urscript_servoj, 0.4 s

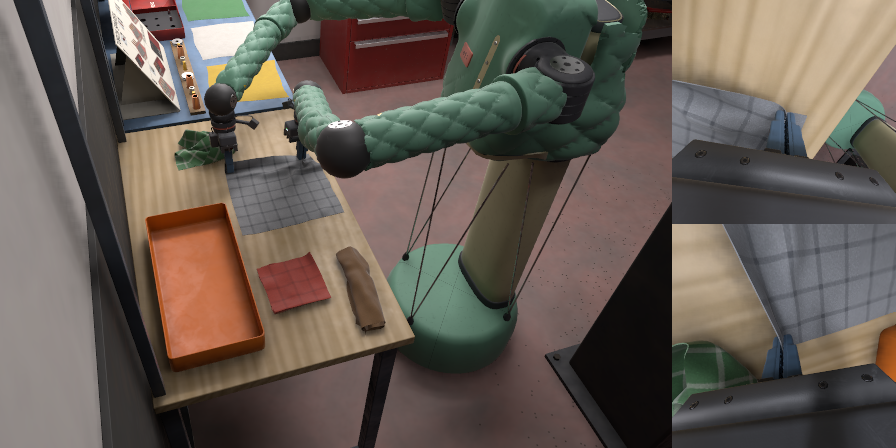R joints 70 43 -84 96 -97 72 -129, 802 -155 872, 0 26 -97, -1 97 26, 2. L joints 89 9 -112 109 76 -70 -157, 580 -170 865, 8 0 -100, -98 -17 -8, 2. Torso joints 733. Base. Camera 967 1176 2011, -25 -65 -72, -95 31 5
servoj([1.2277, 0.7486, -1.4711, 1.6832, -1.6871, 1.2523, -2.2435]) # right
rq_move(250) # right
servoj([1.5542, 0.1625, -1.9562, 1.9036, 1.3274, -1.2282, -2.7374]) # left
rq_move(249) # left
set_torso([0.733])
set_base([0.000, 0.000, 0.0000])

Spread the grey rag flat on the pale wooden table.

servoj([1.2271, 0.7481, -1.4713, 1.6820, -1.6871, 1.2523, -2.2443]) # right
rq_move(254) # right
servoj([1.5521, 0.1628, -1.9554, 1.9053, 1.3215, -1.2236, -2.7333]) # left
rq_move(221) # left
set_base([0.000, 0.000, 0.0002])
